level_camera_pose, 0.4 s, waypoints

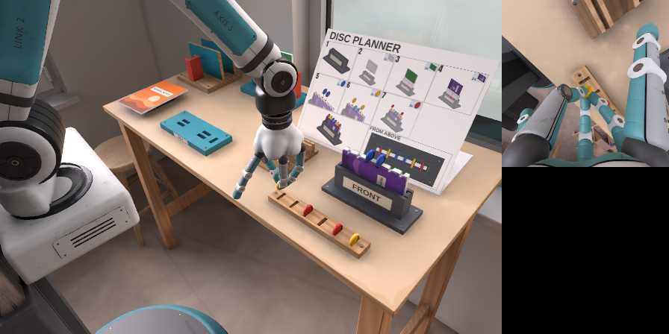R 15 528 620, 0 100 0, 68 0 -74, 2, tips 0 -8 146, 103 -33 138, 6 8 147, -6 8 147, -102 -33 138. Camera 1395, -6 61 79, 99 10 0
R504632405500600500568500426002t500500500i500500500m500500500r500500500l500500500

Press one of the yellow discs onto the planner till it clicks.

R516614406500600499568500426010t500523483i497501502m487482484r513482485l511503506
